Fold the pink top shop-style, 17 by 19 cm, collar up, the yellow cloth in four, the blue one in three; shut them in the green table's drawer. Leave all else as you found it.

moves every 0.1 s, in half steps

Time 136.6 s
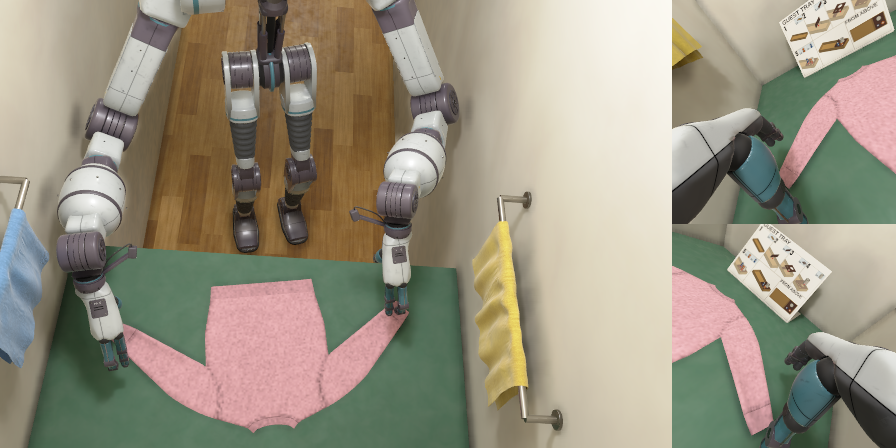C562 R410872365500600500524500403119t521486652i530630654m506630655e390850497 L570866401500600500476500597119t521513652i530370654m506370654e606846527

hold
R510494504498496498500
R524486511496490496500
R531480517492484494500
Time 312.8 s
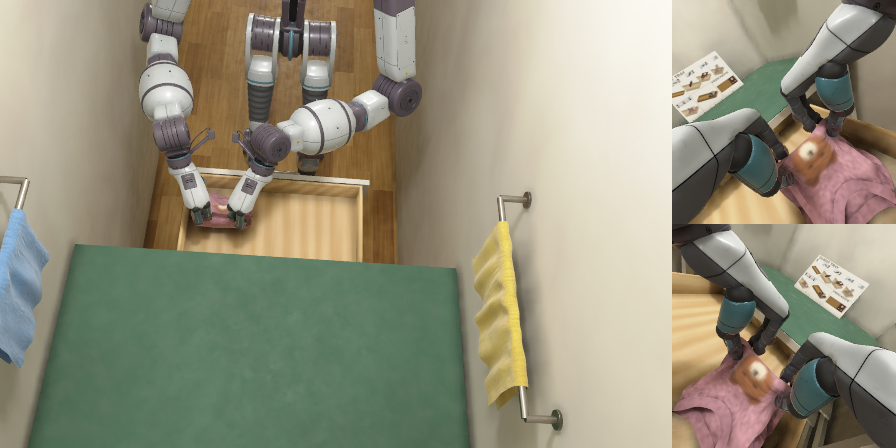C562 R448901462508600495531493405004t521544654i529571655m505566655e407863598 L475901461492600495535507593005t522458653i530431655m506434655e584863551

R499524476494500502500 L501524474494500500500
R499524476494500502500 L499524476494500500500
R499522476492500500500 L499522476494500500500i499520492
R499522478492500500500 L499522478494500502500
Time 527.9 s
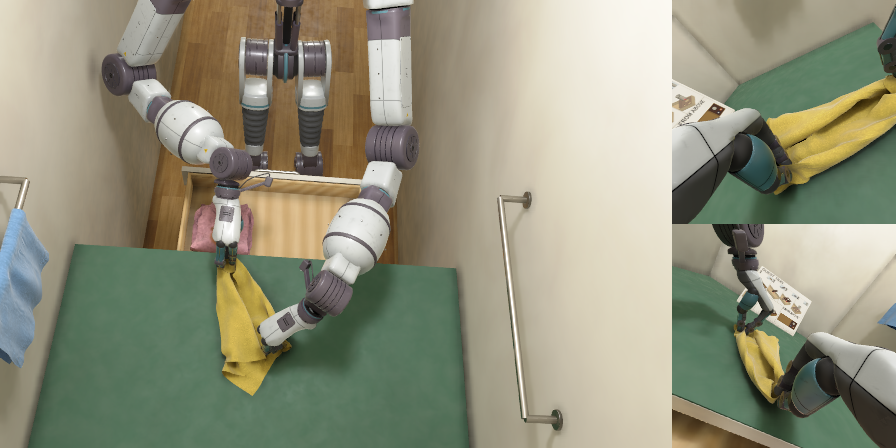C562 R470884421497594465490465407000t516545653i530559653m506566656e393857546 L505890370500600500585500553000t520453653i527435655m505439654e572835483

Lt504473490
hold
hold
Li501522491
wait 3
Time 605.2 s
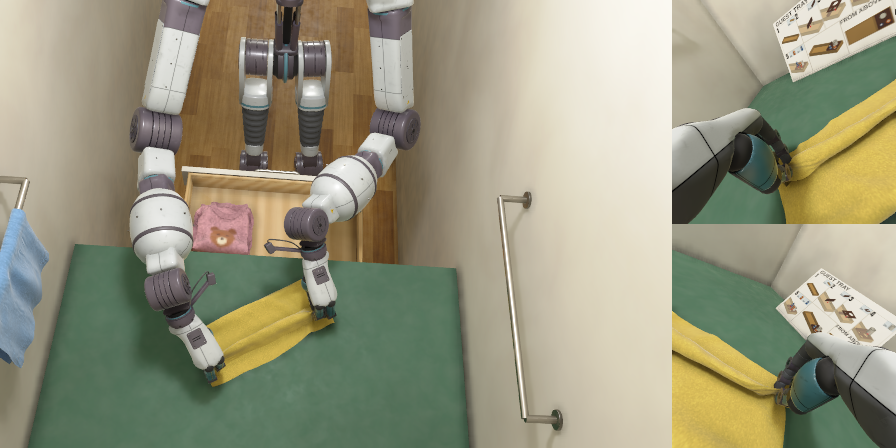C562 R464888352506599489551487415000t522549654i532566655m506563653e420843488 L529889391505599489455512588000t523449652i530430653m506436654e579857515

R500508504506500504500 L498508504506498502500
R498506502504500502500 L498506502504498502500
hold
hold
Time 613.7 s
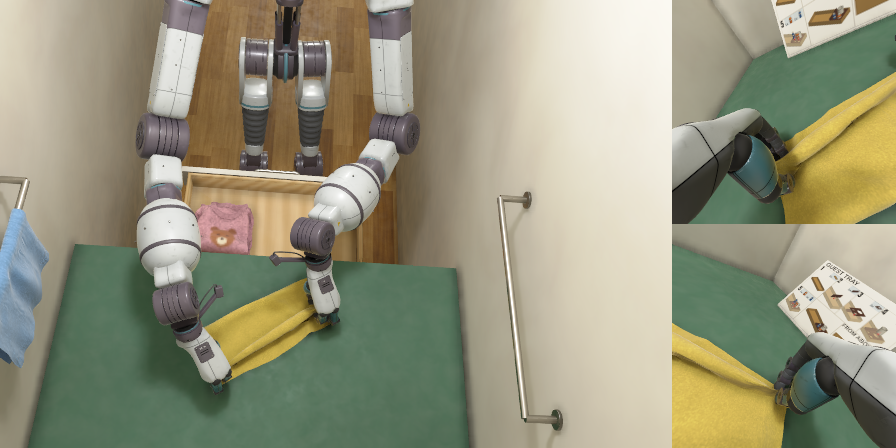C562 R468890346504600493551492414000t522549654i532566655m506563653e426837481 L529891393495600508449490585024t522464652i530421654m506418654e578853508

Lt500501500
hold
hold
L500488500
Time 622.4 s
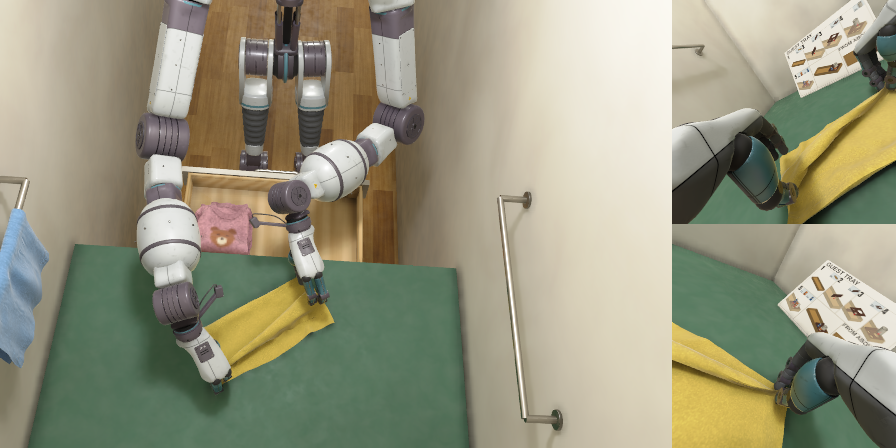C562 R468890346504600493551492414000t522549654i532566655m506563653e426838481 L523883401514595472457531585050t521477653i530407654m506406654e583859522

L517496481510498504500e505490480
L519498479510500504500
L519496477508500504500
L517498477506498504500
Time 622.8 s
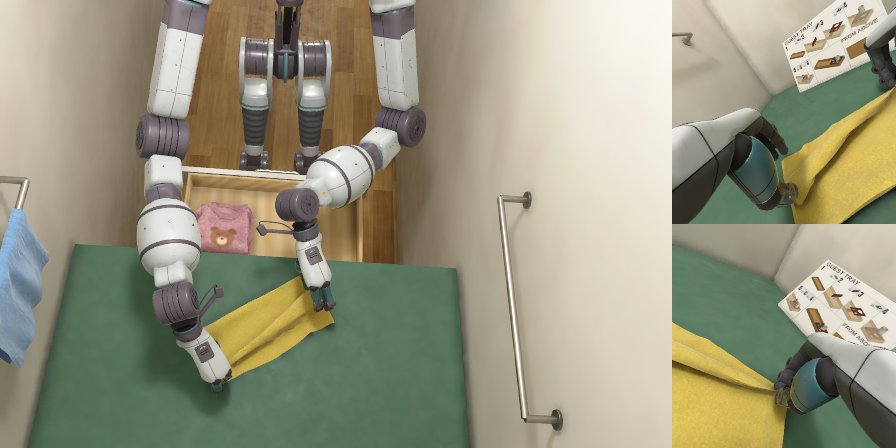C562 R468890346504600493551492414000t522549654i532566655m506563653e426838481 L527882397511597479455524586050t521477653i530407654m506406654e584857518

L515504479506498502500
L515506479
L513508480
L509514486
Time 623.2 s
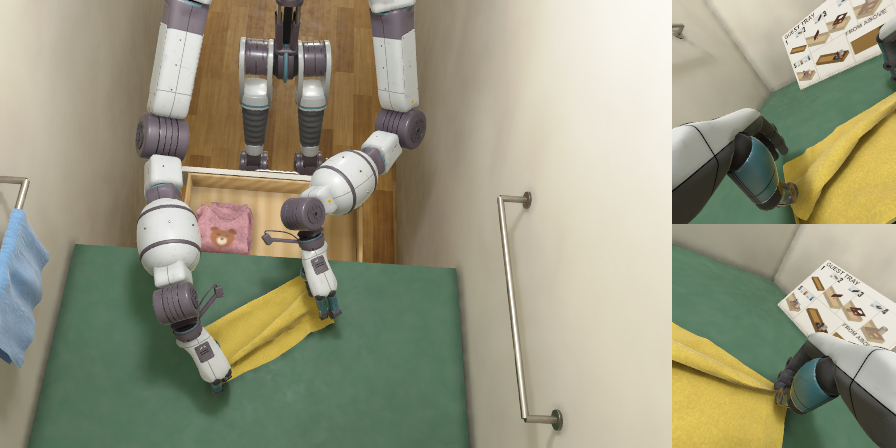C562 R468890346504600493551492414000t522549654i532566655m506563653e426838481 L530883392510598482454521586050t521477653i530407654m506406654e583855515

L502516494
L500518500
L498520502
L498520502
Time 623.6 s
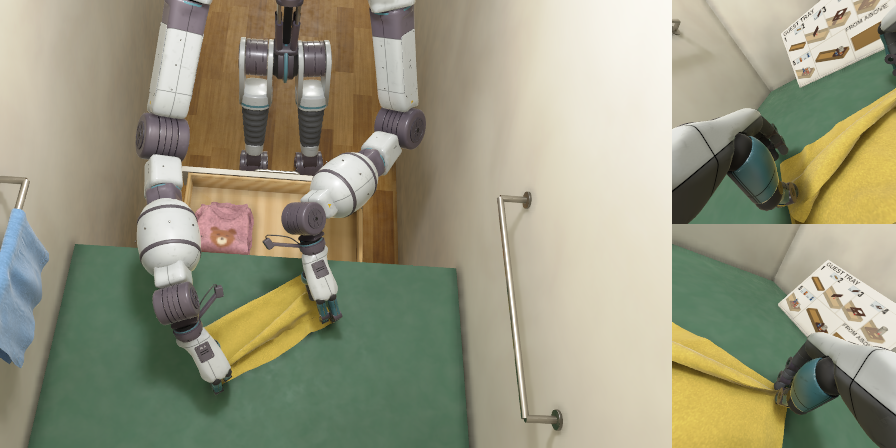C562 R468890346504600493551492414000t522549654i532566655m506563653e426838481 L531886392510598482454521586050t521477653i530407654m506406654e583856516

R498498502498500498500 L498516502
R498496504496500498500 L498514504e506500504
R496498506494500498500 L496512508
R496496506494500496500 L496508510
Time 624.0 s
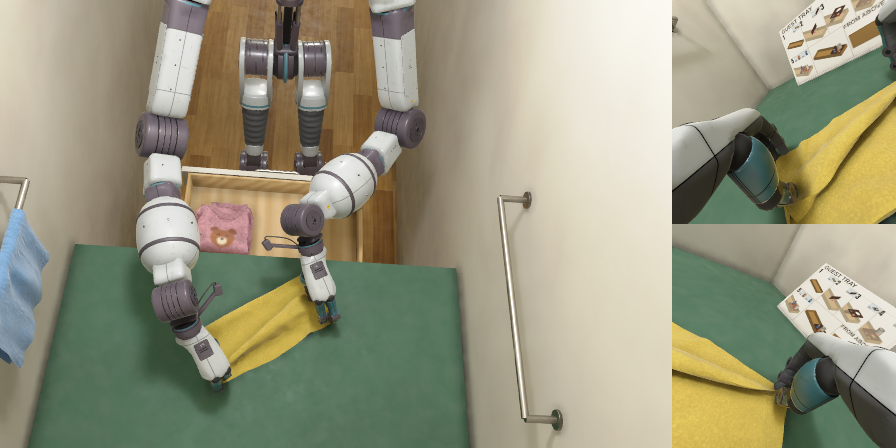C562 R468889347505600491551490415000t522549654i532566655m506563653e425839483 L530890392510598481454521586050t522477653i530407654m506406654e583856517

R494498508494500496500 L494506510
R494498510492500496500 L494504510
R494500512492500496500 L494502510
R491500514492500496500 L494502512t500504501
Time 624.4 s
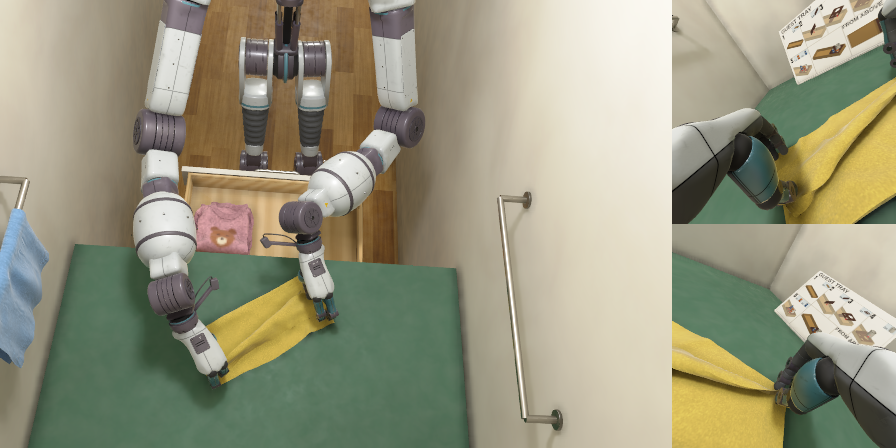C562 R467889349508599485550483415000t522549654i532566655m506563653e422842487 L529890394510598481454521586048t522475653i530407654m506406654e583857518

R491500514492500496500 L494502512
R491500514494500496500 L494502510t499505501
R491502514496500498500 L494504510
R491500514498500498500 L494504510
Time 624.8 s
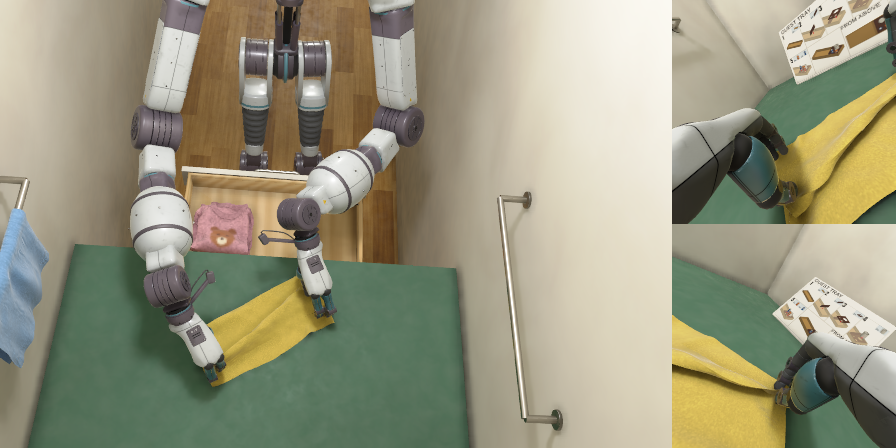C562 R465889351511598481550478416000t522549654i532566655m506563653e420845492 L527890397510598481454521586048t521475653i530407654m506406654e582858519

R491504516498500498500 L494504512t500505501
R491504516 L494504512t500506501
R493502516498500498500 L494504512
R493502514 L494504512t500507500
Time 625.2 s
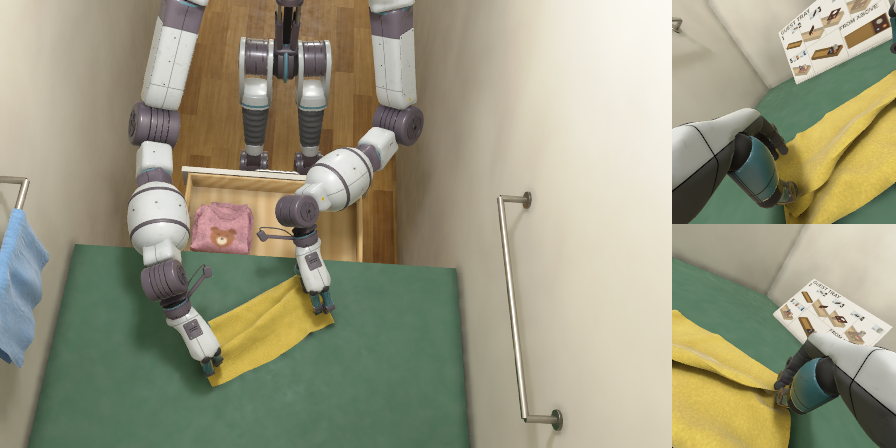C562 R463889355512597479550476416000t522549654i532566655m506563653e417847496 L526890399510598481454521586048t521475653i530407654m506406654e582858520

R494504512 L494506512t500507500
R494502508 L494506508t500508500
hold
hold
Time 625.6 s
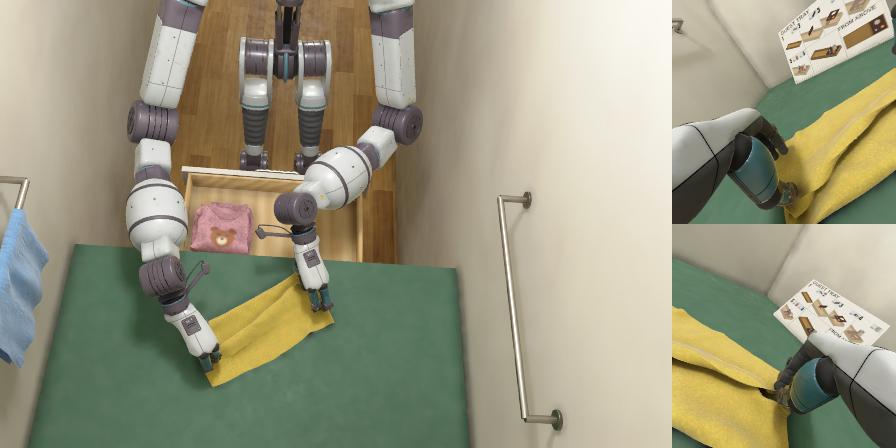C562 R462890357512597479549476416000t522549654i532566655m506563653e416848498 L525890400510598481454521586050t521477653i530407654m506406654e582859521

Lt500507501
Lt500507501
R500500500498500500500
L500504502
L500496502498500500500
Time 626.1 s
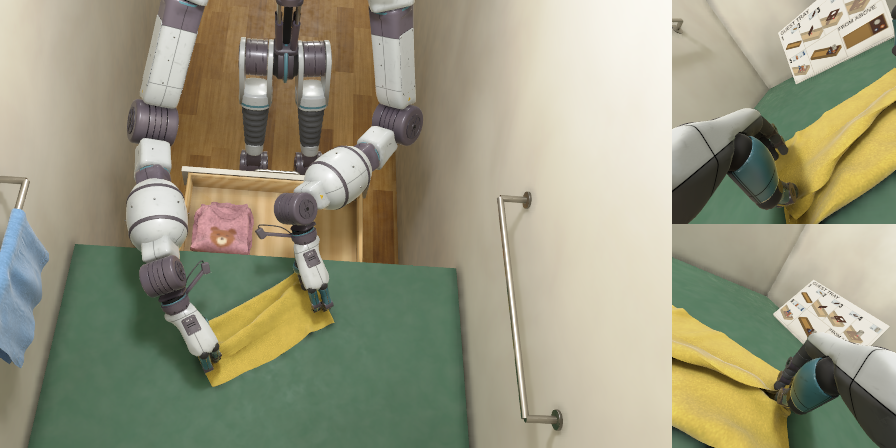C562 R462890357512597479549475417000t522549654i532566655m506563653e416849499 L525890400510598482454521586050t521477653i530407654m506406654e582859521

L500490500
L502486498496500498500
L504484496t501500500
R500500500 L506488496496500498500t500496499
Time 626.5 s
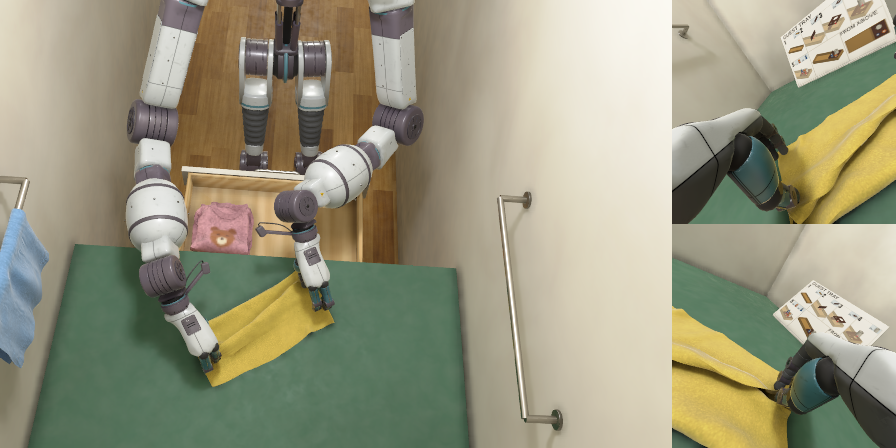C562 R462890357512597478549475417000t522549654i532566655m506563653e416849499 L526887400511597480454523586056t521483654i530407654m506406654e582859521

L508494494t500495499e512494494
L510498490
L515500483t500498500
L519500481
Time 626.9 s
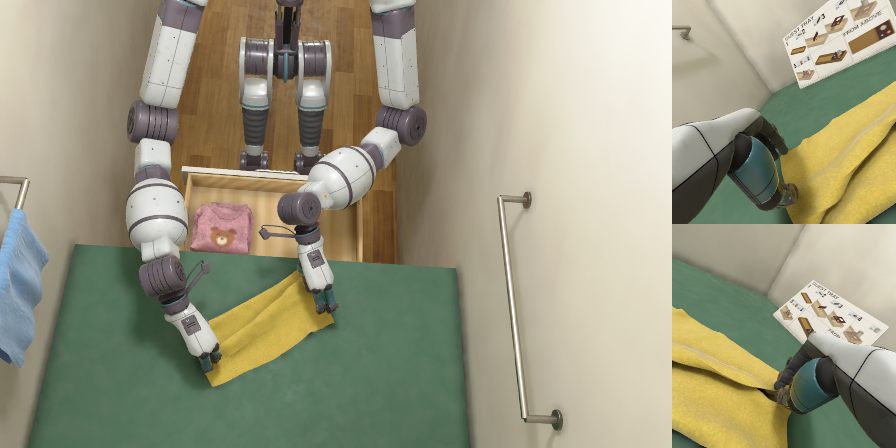C562 R462890357512597478549475417000t522549654i532566655m506563653e416849499 L528886397511597478454524586052t521478653i530407654m506406654e584857520

L519500481t500499500
L517500485
L512502488
L508506490
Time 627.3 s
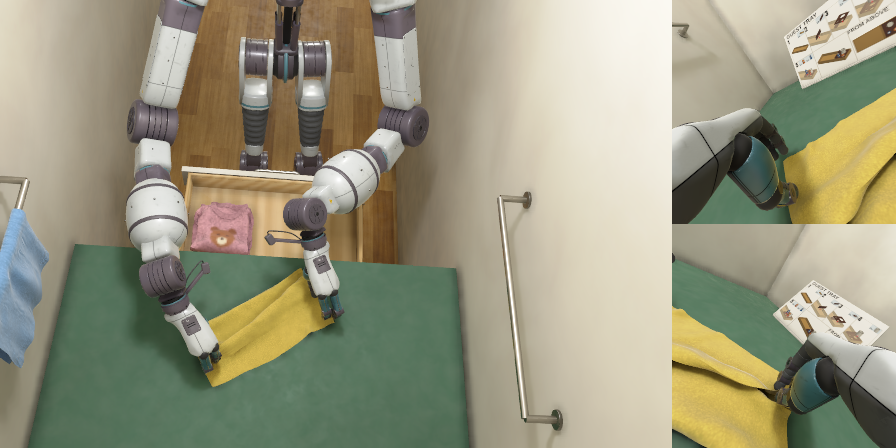C562 R462890357512597478549475417000t522549654i532566655m506563653e416849499 L532886394511597478454524586051t521478653i530407654m506406654e585856518

L506508494
L504512496
L502514498
L500512498
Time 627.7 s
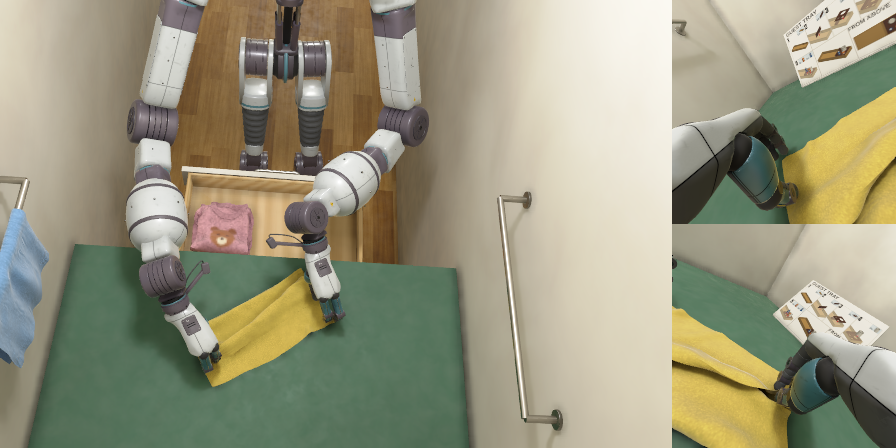C562 R462890357512597478549475417000t522549654i532566655m506563653e416849499 L533889393511597478454524586051t521478653i530407654m506406654e585856518

L500508500
L500506500
L500506500
L500506500
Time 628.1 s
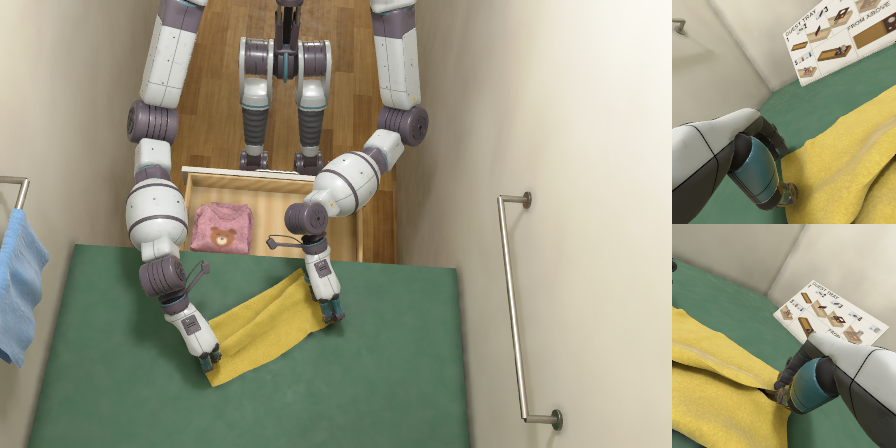C562 R462890357512597478549475417000t522549654i532566655m506563653e416849499 L533890393511597478454524586051t521477653i530407654m506406654e585857518

L500508500
hold
hold
R502498496 L502506496
R502496492 L504506492t501501501
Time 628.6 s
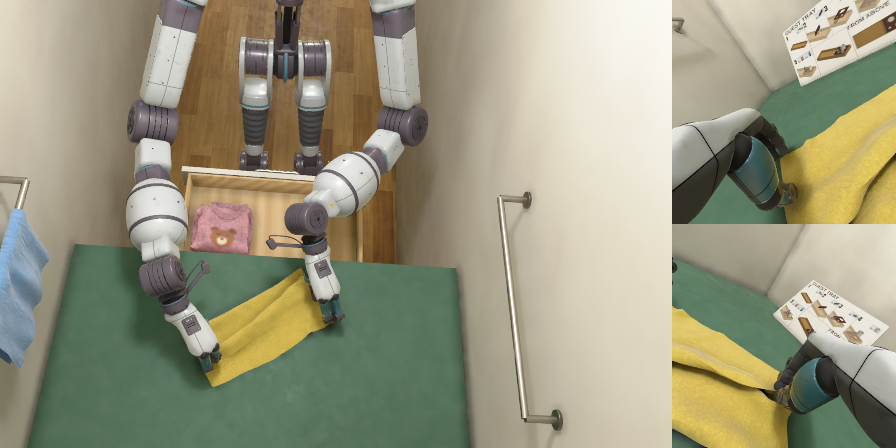C562 R462890357512597479549475417000t522549654i532566655m506563653e416849498 L533890393511597479454524586050t521477653i530407654m506406654e585857518

R502494492 L506506490
R504496492 L506508490
R504496490 L506508488t502498500
R504494488 L507508486t502497500
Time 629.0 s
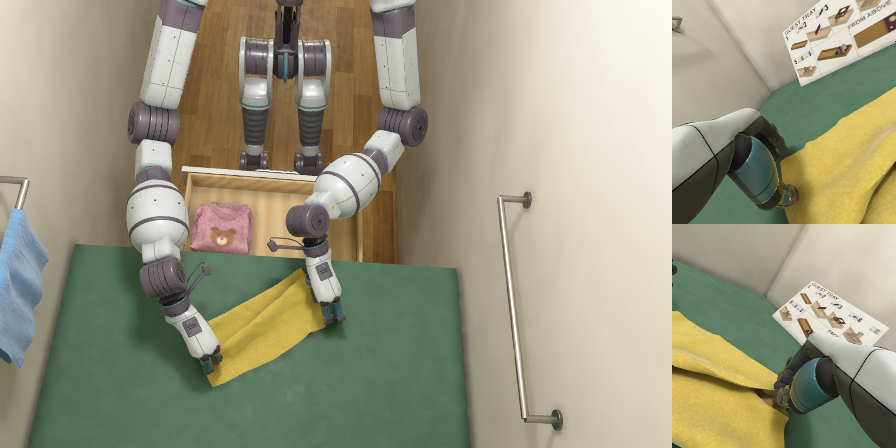C562 R463889355512597479549475417000t522549654i532566655m506563653e417848497 L533890391510597479454523586053t521480654i530407654m506406654e585856517

R504494488 L507508484t502496500
R504496490 L507508484t502496500
R504496490 L507508484t502495500
R506496488 L509508484
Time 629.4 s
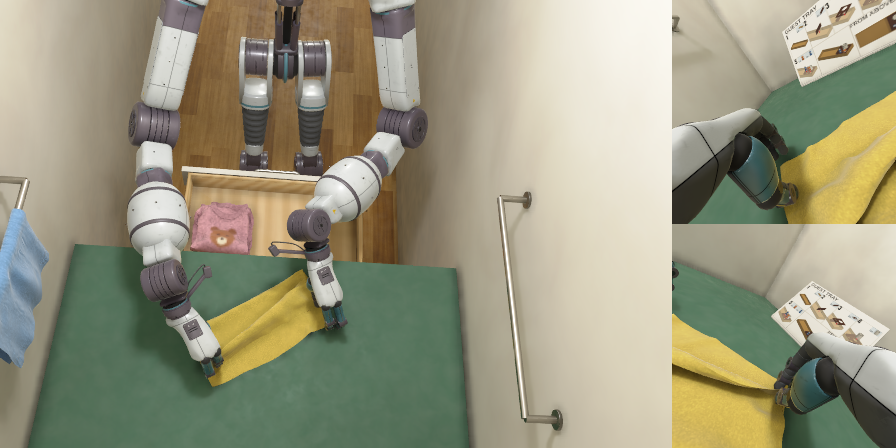C562 R464887353512597479549475417000t522549654i532566655m506563653e418847495 L534890388511597479454523586051t521478653i530407654m506406654e584856516

R507496486 L509508484e508494492
R507498486 L509508484
R505500486 L509506482
R504500488502500502500 L507506482
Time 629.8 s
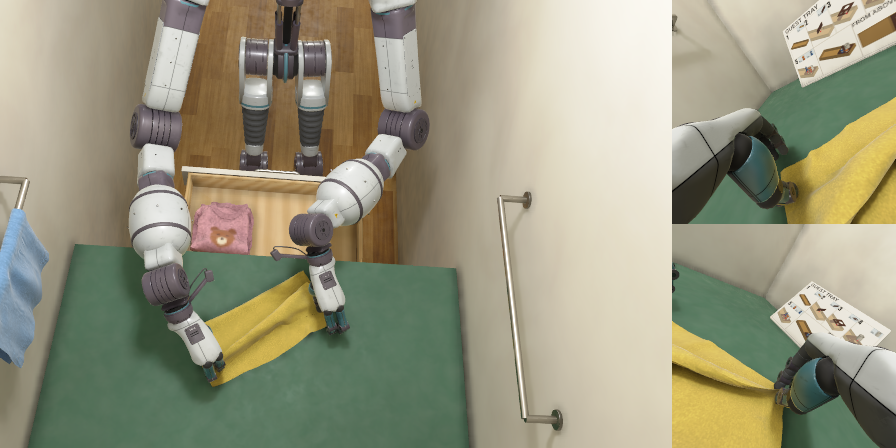C562 R465887351512597479549475417000t522549654i532566655m506563653e419846492 L536890385511597479454523586050t522476653i530407654m506406654e585854513

R504502488504500502500 L507506482
R505502486504500502500 L509506484
R505504486504500502500 L509506484
R505502486504500502500 L507506484t501499499
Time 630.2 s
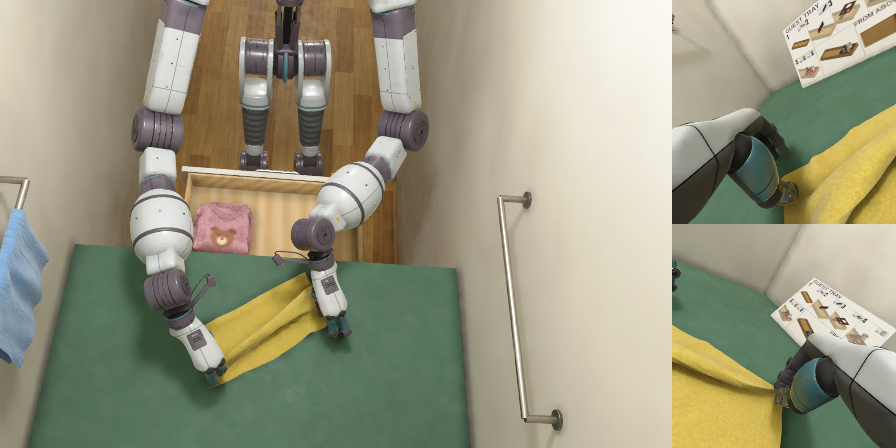C562 R466887348511598482550479416000t522549654i532566655m506563653e421843489 L537890382511597479454524586049t522476653i530407654m506406654e585853512

R504506490506500502500 L507506484
R504504490504500502500 L507506486
R504504490504500502500 L506506488t501500500
R504506490504500502500 L506504488
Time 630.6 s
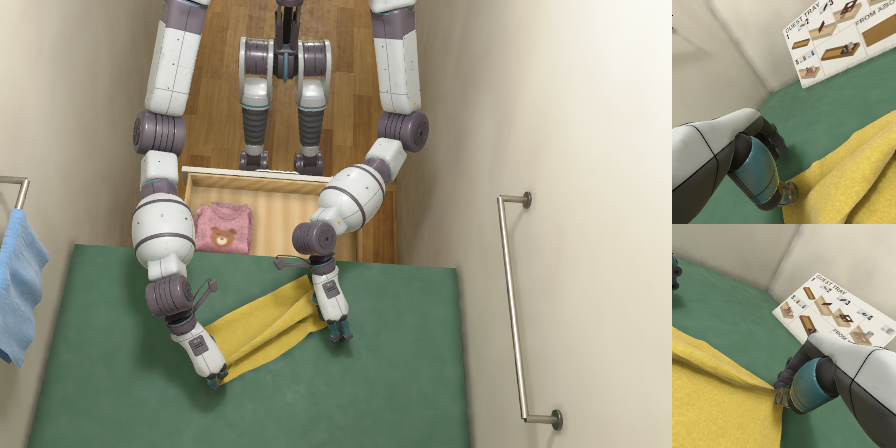C562 R466888346509598485550482415000t522549654i532566655m506563653e423841485 L538890380511597479454524586050t522477653i530407654m506406654e584853510

R504506490504500502500 L506504488
R504508492 L506506488
R502506492502500502500 L506506488t500499501
R502508494 L504506490
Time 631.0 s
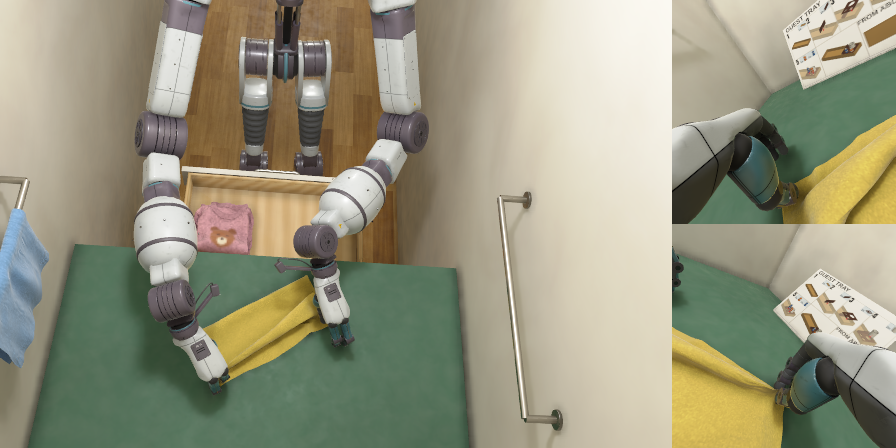C562 R467889345508599487550485415000t522549654i532566655m506563653e425839483 L539890378511597479454524586051t522478653i530407654m506406654e584852509

R502504494502500502500
L504508496
hold
Lt501497500
Lt501496500
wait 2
R500502496 Lt501495499
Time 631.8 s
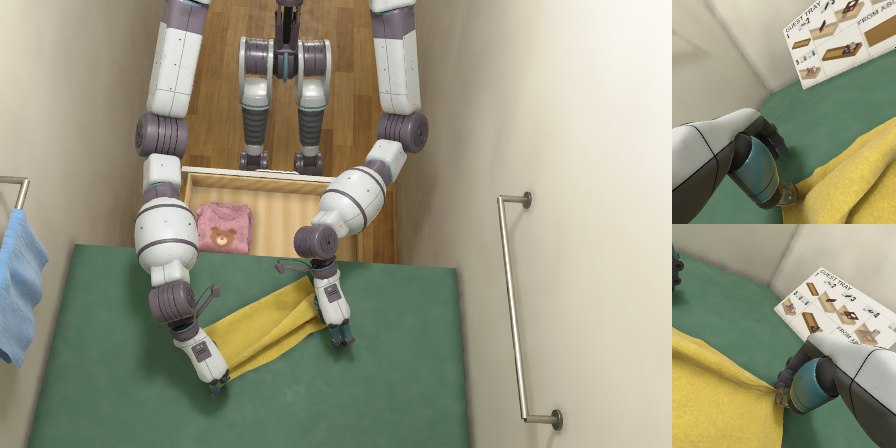C562 R468890344507599488551486415000t522549654i532566655m506563653e425839482 L539890377511597479454523586052t521479654i530407654m506406654e584852508

hold
hold
hold
hold
hold
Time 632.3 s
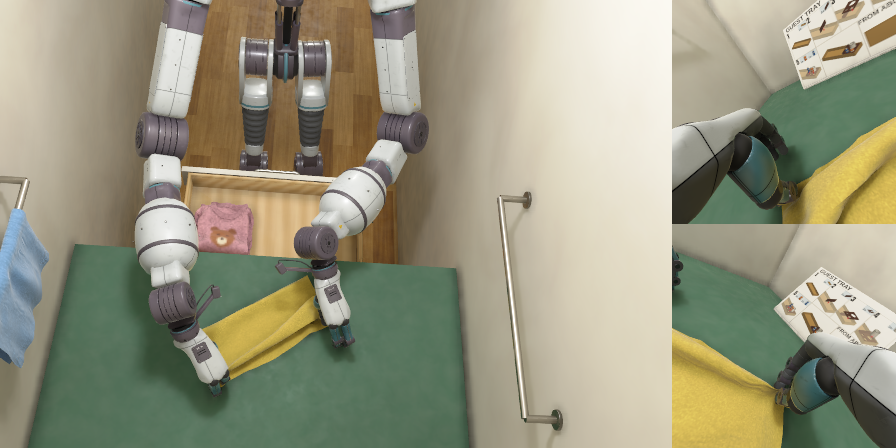C562 R468890344507599488551486415000t522549654i532566655m506563653e426838482 L539890377511597479454524586048t522475653i530407654m506406654e584852508

R500502498t502524490i497484493m500496497 L502496500t500504500i500497500m500497500
R502502496t500508496i498499498m500506500 L502486500t500507500i500495500m500495500
R502500494t500490499i498512500m500512500 L502480498t500508500
R502500496t500483500i499511498m500518501 L500478498
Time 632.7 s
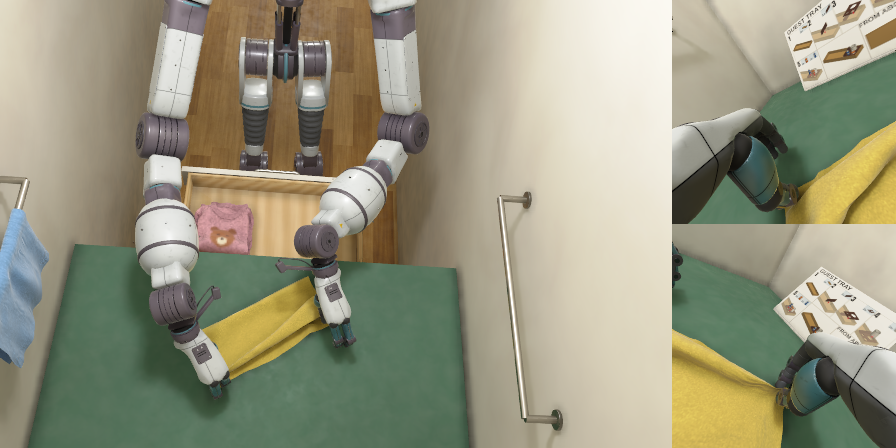C562 R468890343507599488551486415000t521549652i530569655m506568653e426838481 L539887377511597478454524586058t522480653i530402654m506402654e584852508

R502502496t500481501i499517500m500517501 L500484500t500502500
Rt500490501i500510500m500510501 L500490502e508494494
R504502496i500505501m500503501 L498496504504500502500e504496494
R504502496 L494498508508500504500e496498496
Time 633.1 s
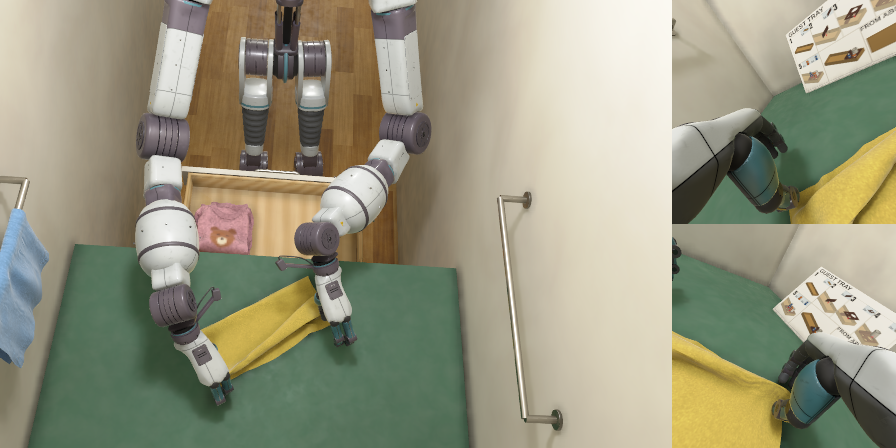C562 R468890342507599488551486415031t521532653i529584654m506584654e427837480 L539885377511597479454524586060t522482653i530402654m506401654e585851507

R504502496t500501500m500499500 L487500516510498504500e492502500
L485500523508496504500
R502502498 L483502529510498504500
R502500496 L481502533510498504500
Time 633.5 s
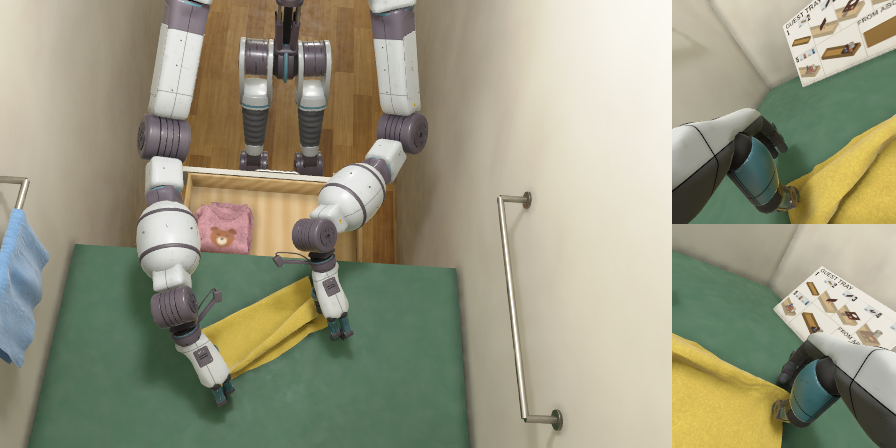C562 R469890342507599488551486415030t522533653i529583655m506583655e427837479 L536885381508599485452517586060t522482653i530402654m506401654e583852508

R502492496 L479500533510498504500
R500490500502500502500 L479504533510498504500
R500488500 L481502527510498504500
R500486498504500502500 L485500521508496504500
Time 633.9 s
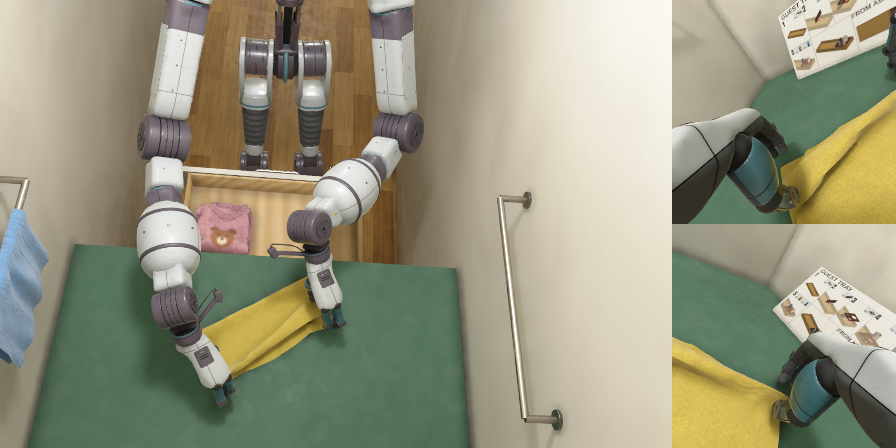C562 R469888341506599488551487415030t521533653i529583655m506583655e427836479 L532885388504600492451509586060t522483653i530402654m506401654e581854510

R500488498 L491502514508498504500
R502484498504500502500 L496504510508498504500
R502484500504500502500 L498508506
R502482498504500502500 L498514504
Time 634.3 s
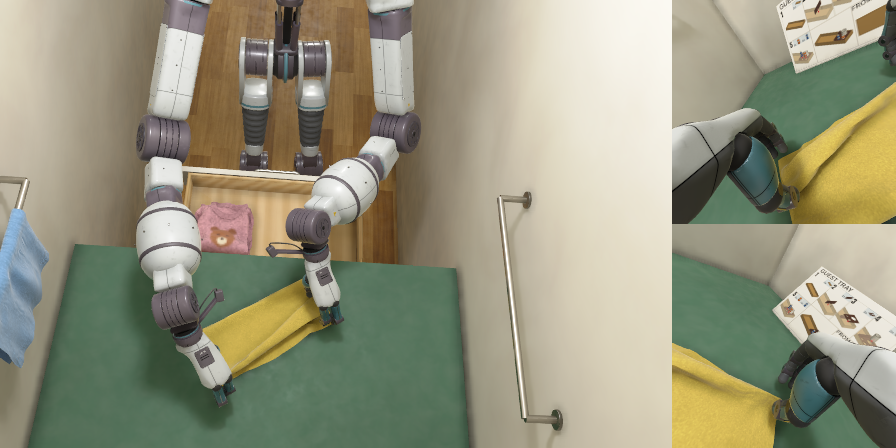C562 R469884341505599491551490415030t521533653i529583655m506583655e427834477 L530885392501600497449503586060t522483653i530402654m506401654e579854510

R502482496506500502500 L498520502
R504480494506500502500 L498520502e504500502
R504480494504500502500 L498516500
R502484494504500502500 L500510500
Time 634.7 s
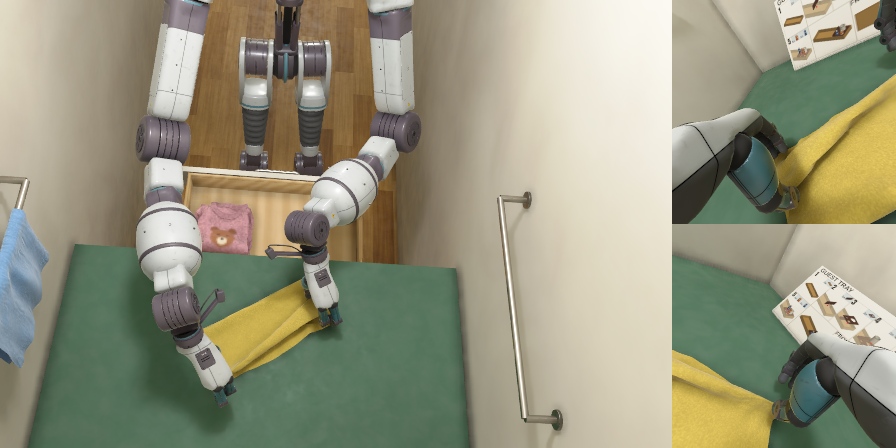C562 R470880340503600495551494414030t521533653i529583655m506583655e428831474 L529889392501600497449503586060t522483653i530402654m506401654e579854511

R502482492504500502500 L500508500
R502482492504500502500 L500506500
R504486492504500502500 L500508500
R502488492504500502500 L500510500
